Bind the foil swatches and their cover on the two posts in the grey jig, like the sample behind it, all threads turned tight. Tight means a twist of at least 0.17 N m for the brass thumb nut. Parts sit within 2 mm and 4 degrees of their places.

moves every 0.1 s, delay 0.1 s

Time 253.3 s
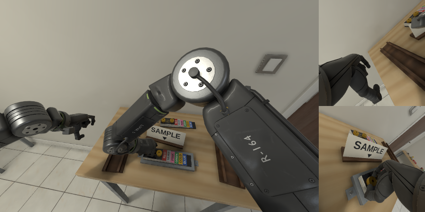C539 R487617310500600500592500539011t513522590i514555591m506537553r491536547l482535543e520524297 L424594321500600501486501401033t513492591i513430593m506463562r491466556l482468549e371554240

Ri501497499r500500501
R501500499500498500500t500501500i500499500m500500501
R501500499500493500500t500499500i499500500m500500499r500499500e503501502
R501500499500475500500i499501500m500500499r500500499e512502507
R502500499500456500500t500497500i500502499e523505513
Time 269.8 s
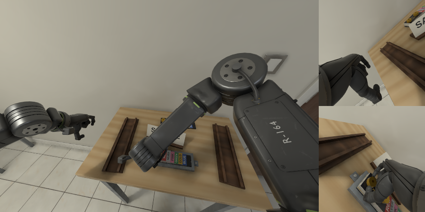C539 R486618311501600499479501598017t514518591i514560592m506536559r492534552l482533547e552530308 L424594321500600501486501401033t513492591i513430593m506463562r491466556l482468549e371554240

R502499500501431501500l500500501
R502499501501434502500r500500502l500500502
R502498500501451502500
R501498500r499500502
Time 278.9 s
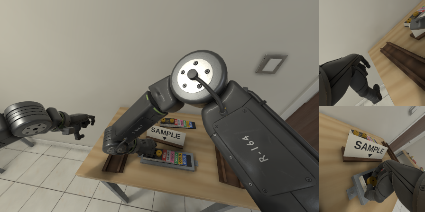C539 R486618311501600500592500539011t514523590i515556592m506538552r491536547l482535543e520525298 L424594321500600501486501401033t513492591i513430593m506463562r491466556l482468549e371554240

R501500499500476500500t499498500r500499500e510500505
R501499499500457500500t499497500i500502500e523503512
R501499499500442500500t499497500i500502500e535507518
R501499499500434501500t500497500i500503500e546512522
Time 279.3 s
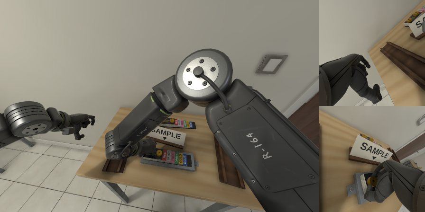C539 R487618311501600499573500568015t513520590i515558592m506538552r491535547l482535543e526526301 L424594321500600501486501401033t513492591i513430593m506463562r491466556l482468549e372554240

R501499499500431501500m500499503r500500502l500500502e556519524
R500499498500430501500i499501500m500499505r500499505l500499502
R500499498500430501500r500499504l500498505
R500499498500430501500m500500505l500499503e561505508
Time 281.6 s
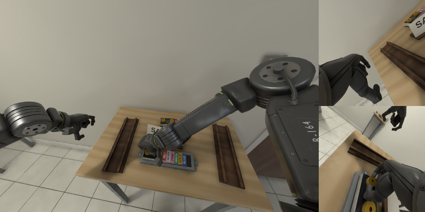C539 R486618311500600500411500545012t514522590i515555591m506537560r492534553l482533548e568531306 L423594321500600501486501401033t513492591i513430593m506463562r491466556l482468549e371554240

Ri501494498r500500498
R501499500500503500500m500500497r500500498l500500498
R501500500500521500500r500500498l500500498e497511504
R501500500500542500500m500500498r500500498
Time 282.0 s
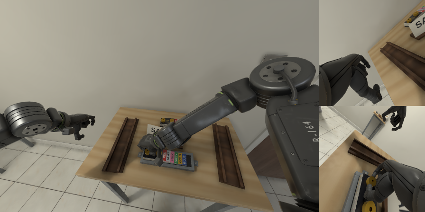C539 R486618311500600500411500545011t514522590i515555591m506537557r492534551l483533546e568531306 L423594321500600501486501401033t513492591i513430593m506463562r491466556l482468549e371554240

R500500499500559500500i501493498m500500498r500500498l500500498
R500499500501568500500e461521512
R500499499501571500500e441503506
R500499499501572500500t501506497m500501498r500501499l500501499e427484497
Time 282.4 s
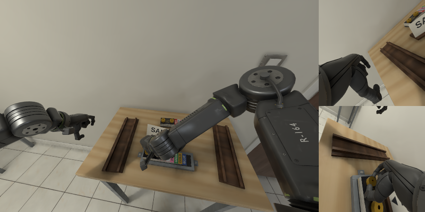C539 R486618311501600499444501583011t514522591i515555591m506537554r492533549l482533544e563537309 L423594322500600501486501401033t513492591i513430593m506463562r491466556l482468549e371554240

R501499499502572500500e422475489
R501499499502572499500e423471481
R501499499502572499500e428473476
R501499499501573499500r500501499l500501499e435478473
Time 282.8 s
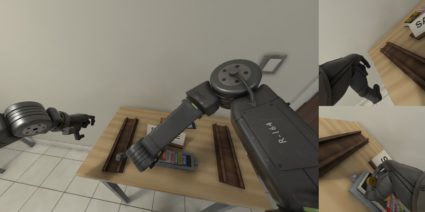C539 R487618311500600499525501597012t513522591i515555592m506538552r492534548l482534543e536529306 L423594322500600501486501401033t513492591i513430593m506463562r491466556l482468549e371554240

R501499499501573499500e444485474
R500499499501570499500e453492477
R500499499501551500500
R499499499501531500500r499501499e481498490
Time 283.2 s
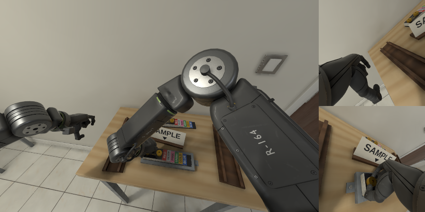C539 R487618311501600499580500560012t513522591i515555592m506538552r492535547l482535542e524525300 L424594322500600501486501401033t513492591i513430593m506463562r491466556l482468549e372554241

hold
R500499499
hold
hold
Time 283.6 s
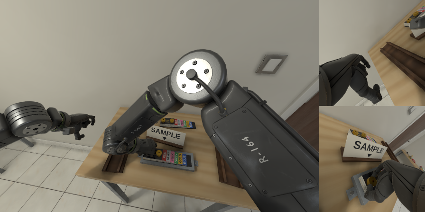C539 R487618311501600500593499537012t513523590i515555592m506538552r491536547l482535542e519525297 L424594321500600501486501401033t513492591i513430593m506463562r491466556l482468549e371554240

R500499499500498500500t502504498i501495497
R501499499500493500500t500501499i500498499e503501502
R501499500500475500500t500499500i500501500e513502507
R501499500499456500500t500498500i500501500e526504514
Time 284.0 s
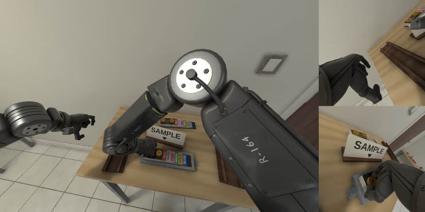C539 R487618311501600500590499544012t513523590i514556592m506538552r491536547l482535542e521525298 L424594321500600501486501401033t513492591i513430593m506463562r491466556l482468549e372554240

R501500499499441500500t499497500i500502500e537507519
R501500499499433501500t499497500i500503500e546512522
R501500498500430501500t499496500e555518524
R500499498500429501500t500498500i500502500
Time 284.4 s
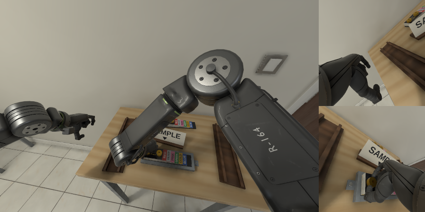C539 R487618311501600499553500585017t513519590i514559592m506538552r491536547l482535542e529526302 L424594321500600501486501401033t513492591i513430593m506463562r491466556l482468549e372554240

R500499498501429501500t500499500i500502500
R500499498500429501500t501501500m500499504r500500501l500499501e562505508
R501499497500429501500m500499505r500498505l500498504e575521509
R502499498500429501500i500500499m500500505r500499504l501497504e579526506
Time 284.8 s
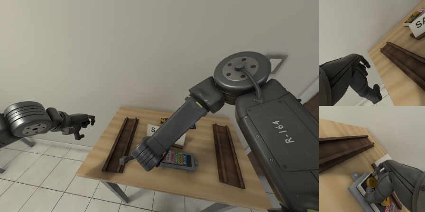C539 R486618311501600499471501596018t513518590i514561592m506537555r491535548l481534544e551529308 L424594321500600501486501401033t513492591i513430593m506463562r491466556l482468549e372554240

R503499499500429501500m499500505r500499506l501499505
R503499500500432501500m499500505
R501499500501450502500m500499504r500499504
R500498500501470502500r500500502l500500501
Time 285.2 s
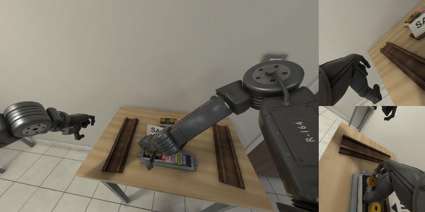C539 R486618310502600500419502559018t514518590i514561591m505537561r491534554l482533548e565533307 L423594321500600501486501401033t513492591i513430593m506463562r491466556l482468549e371554240

Rl500500502
Rr500500501
hold
hold
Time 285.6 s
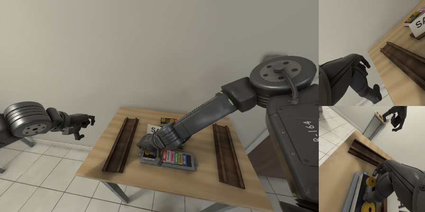C539 R486618311500600501410500544017t514519590i514561591m506536562r491534556l482533550e568530306 L423594321500600501486501401033t513492591i513430593m506463562r491466556l482468549e371554240

hold
Rt501503500i500498500
R502500500t501505500i500495500
hold
Rt500499500i500495500
Ri500495500
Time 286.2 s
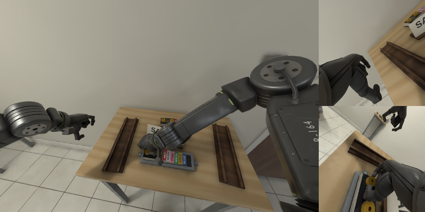C539 R487618311500600500410500544012t515521591i514556591m506536562r491534556l482533550e568530306 L423594321500600501486501401033t513492591i513430593m506463562r491466556l482468549e371554240

Rt499500499i500498499
Rt500505499i501496498m500500498r500500498l500500498
Rt500509497i501493496m500500497l501500498
Rt501509497r500500497
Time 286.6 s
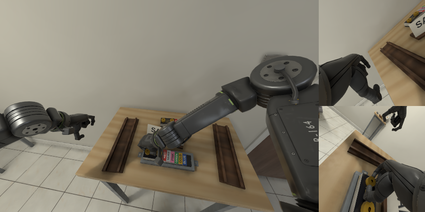C539 R487618311500600500410500544012t514521590i515554591m506536561r491534555l482533549e569530306 L423594321500600501486501401033t513492591i513430593m506463562r491466556l482468549e371554240

Rt501509497i502491497m500500497l501500498
Rt501509497m500500497r500500498
Rr500500498l500500498
Rt501511496i502489495m500500497r500500498l500500498
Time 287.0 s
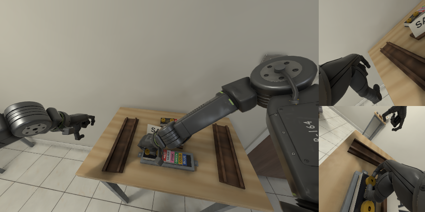C539 R487618311500600500410500544011t514522590i515555591m506536558r492534553l482533547e568530306 L423594321500600501486501401033t513492591i513430593m506463562r491466556l482468549e371554240

Rt502517492i503483491r500500498
R501500498t502518491i503482489m500500498r500500498l500501498
Rt502519490i504481489m500501498r500500498
Rr500501498l500501498
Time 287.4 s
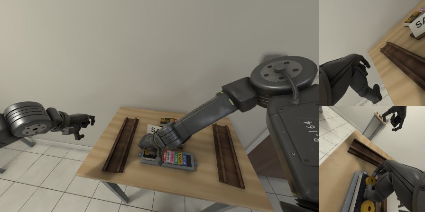C539 R487618311500600500410500544011t515522591i514555591m506536555r492533550l482533545e568530306 L423594321500600501486501401033t513492591i513430593m506463562r491466556l482468549e371554240

hold
hold
Rm500500499l502498502
hold
Rr500500499
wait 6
R501500499500503500500
R501500499500509500500
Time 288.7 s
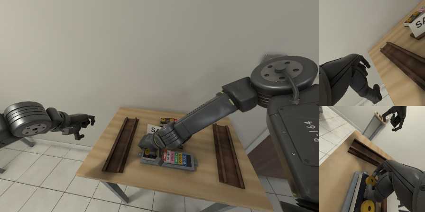C539 R487618311500600500410500544011t515523591i514555592m506537553r492534548l483532545e569530306 L423594321500600501486501401033t513492591i513430593m506463562r491466556l482468549e371554240

R501500499500514500500
R501500499500517500500
R501500499500518500500e494508503
R500500499500519500500
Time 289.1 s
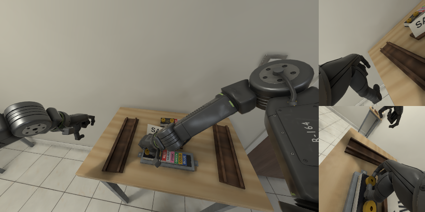C539 R487618311500600500417500556011t514523591i514555592m506537553r492534548l483532545e569533307 L423594321500600501486501401033t513492591i513430593m506463562r491466556l482468549e371554240

R500500499500519500500
R500500499500520500500
R501500499500520500500
R501500499500520500500
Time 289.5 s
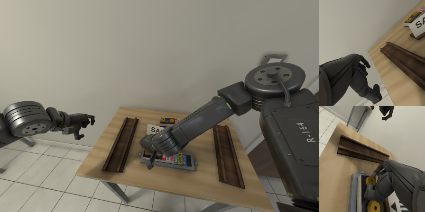C539 R487617311500600500430500571011t514523591i514555592m506537553r492534548l483532545e566535308 L423594321500600501486501401033t513492591i513430593m506463562r491466556l482468549e371554240

R500500499500519500500
R500500499500519500500
R500500500500519500500
R500500500500520500500
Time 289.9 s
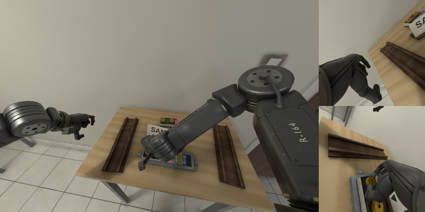C539 R487617311500600500443500582011t513523591i514555592m506537553r492534548l483532545e564536309 L423594321500600501486501401033t513492591i513430593m506463562r491466556l482468549e371554240

R501500500500520500500
R501500500500520500500
R501500500500520500500e483500502
R501500500500519500500e477492499
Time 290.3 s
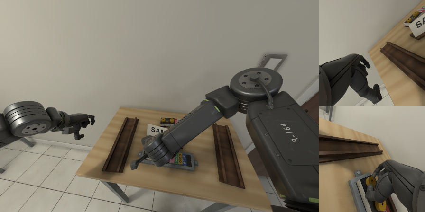C539 R487617311500600500461500592011t512523591i514555592m506537553r492534548l483532545e560538310 L423594322500600501486501401033t513492591i513430593m506463562r491466556l482468549e371554240

R501500500500519500500e473486497
R501500500501519500500e471483495
R500500500501518500500e473484495
R500500500501514500500
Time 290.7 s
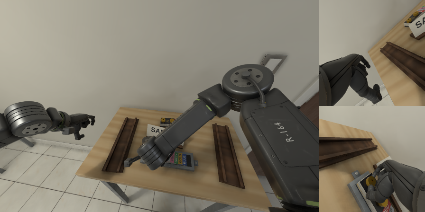C539 R487618311500600500482500598010t510523591i514555592m506537553r492534548l483532545e551533309 L423594322500600501486501401033t513492591i513430593m506463562r491466556l482468549e371554240

R500500500500511500500e483490496
R500500500500509500500
R500500500500508500500e487492496
R500500500500507500500
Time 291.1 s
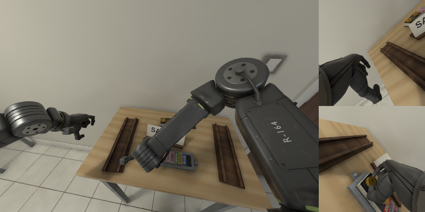C539 R487618311500600500494500600010t509523591i514555592m506537553r492534548l483532545e546531308 L423594322500600501486501401033t513492591i513430593m506463562r491466556l482468549e371554241

R500500500500507500500e490494497
R501500500500507500500
R501500500500507500500
R501500500500507500500
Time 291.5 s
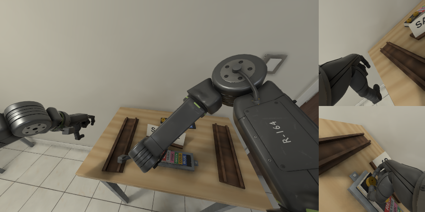C539 R487618311500600500500500600010t508523591i514555592m506537553r492534548l483532545e544529307 L423594322500600501486501401033t513492591i513430593m506463562r491466556l482468549e371554241

R501500500500507500500
R501500500500507500500
R500500500500509500500e496507502
R500500500500513500500
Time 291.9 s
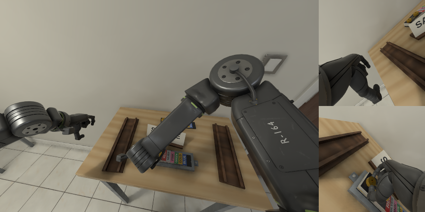C539 R487618311500600500507500600010t508523591i514555592m506537553r492534548l483532545e543530307 L423594322500600501486501401033t513492591i513430593m506463562r491466556l482468549e371554241

R500500500500517500500e489504500
R500500500500519500500e482498496
R500500500500520500500e480493494
R501500500500520500500e478492492
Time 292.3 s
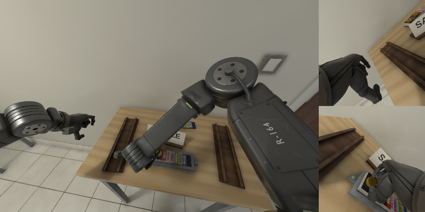C539 R487618311500600500521500598010t507523591i514555592m506537553r492534548l483532545e540531307 L423594322500600501486501401033t513492591i513430593m506463562r491466556l482468549e371554240

R501500500500518500500
R501500499500514500500e486495495
R501500499500511500500
R502500499500508500500
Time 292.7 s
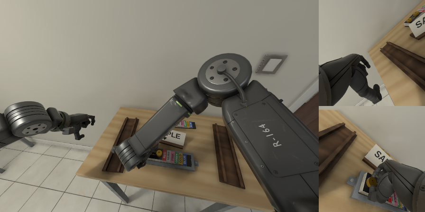C539 R487618311500600500538500592010t506523591i515555592m506537553r492534548l483532545e535529305 L424594322500600501486501401033t513492591i513430593m506463562r491466556l482468549e372554241

R502500499500508500500e493498497
R502500499500508500500
R501500499500508500500
R501500499500507500500e493499497
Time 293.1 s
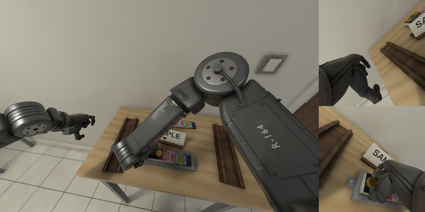C539 R487618311500600500546500589010t506524591i515555592m506537553r492534548l483532545e533528304 L424594321500600501486501401033t513492591i513430593m506463562r491466556l482468549e372554240

R501500499500507500500
R502500499500507500500
R501499499500498500500l499499501
hold
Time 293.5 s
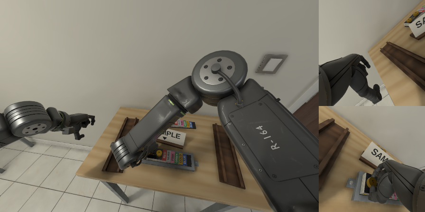C539 R487618311500600500552500586010t505524591i515555592m506537553r492534548l483532545e532527303 L424594321500600501486501401033t513492591i513430593m506463562r491466556l482468549e372554240

hold
hold
hold
Rt506510496i502489495
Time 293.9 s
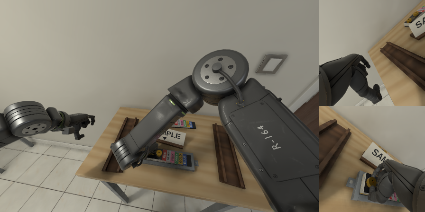C539 R487617311500600500548500588010t506524591i515555592m506537553r492534548l482531546e532526303 L424594321500600501486501401033t513492591i513430593m506463562r491466556l482468549e371554240

Rt499500500i500499500
Rt500499500i500501500
Rt499498500i499502500
R501500499500501500500t500497500i499503500
Rt500497500i499503500
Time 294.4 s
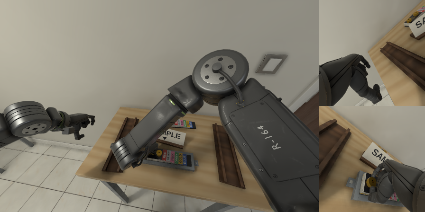C539 R487617311500600500548500588012t505522591i515556592m506537553r492534548l482531546e532527303 L424594321500600501486501401033t513492591i513430593m506463562r491466556l482468549e371554240

Rt503492499i499507499m500499504r500500503l500500501
Rt506494499m500499506r500499503l501500501
Rt507496500m500499507r500501504l501501503
Rm500500505r500500504
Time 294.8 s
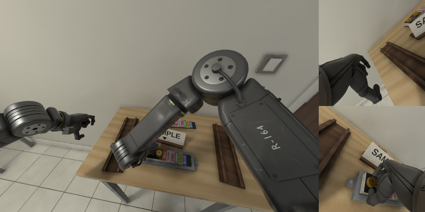C539 R487618311500600500549500587021t507515590i514562591m506536556r492534550l482531547e532527303 L424594321500600501486501401033t513492591i513430593m506463562r491466556l482468549e371554240

R501497500t503500500m500500504l500501502
R501493499r500499503
R506487501500499500500r500500502
R516480505500497500500l500501501
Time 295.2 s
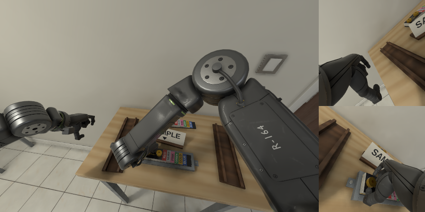C539 R487617311500600500549500587023t513515590i513564591m506536562r492534554l482532549e533526303 L424594321500600501486501401033t513492591i513430593m506463562r491466556l482468549e371554240

R529476511500493500500
R541474516500489500500e548469493
R550475519500486500500e557467489
R555477521500485500500e564470486
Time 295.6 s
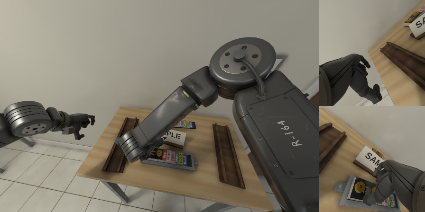C539 R495610315500600500542500591023t513515590i513564591m506536562r492534555l482533550e546518302 L424594321500600501486501401033t513492591i513430593m506463562r491466556l482468549e371554240

R556479521500485500500e569478484
R555481520500485500500e573487483
R551483518500485500500e571496483
R545486516500486500500
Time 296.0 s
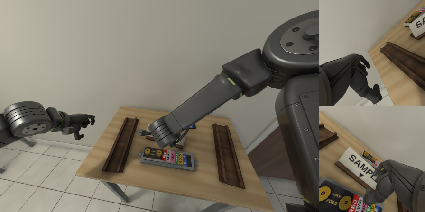C539 R510604321500600500529500596023t513515590i513564591m506536562r492534555l482533550e562512298 L423594321500600501486501401033t513492591i513430593m506463562r491466556l482468549e371554240

R534490512500489500500
R521494507
hold
hold
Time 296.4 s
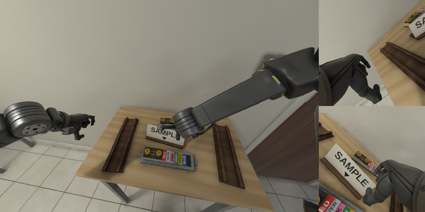C539 R521600325500600500515500599023t513515590i513564591m506536562r492534555l482533550e579513293 L423594321500600501486501401033t513492591i513430593m506463562r491466556l482468549e371554240

hold
hold
hold
hold
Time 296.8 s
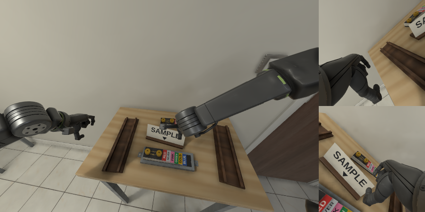C539 R522600326500600500515500599023t513515590i513564591m506536562r492534555l482533550e580512293 L423594321500600501486501401033t513492591i513430593m506463562r491466556l482468549e371554240

hold
hold
hold
hold
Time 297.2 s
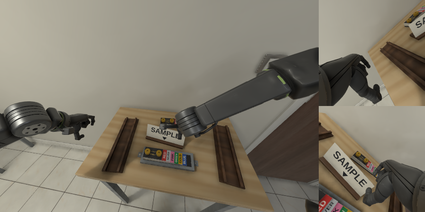C539 R522600326500600500515500599023t513515590i513564591m506536562r492534555l482533550e580512293 L423594321500600501486501401033t513492591i513430593m506463562r491466556l482468549e371554240

hold
hold
hold
hold
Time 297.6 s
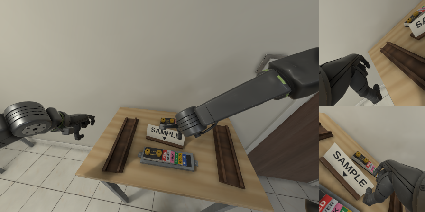C539 R522600326500600500515500599023t513515590i513564591m506536562r492534555l482533550e580512293 L423594321500600501486501401033t513492591i513430593m506463562r491466556l482468549e371554240

done
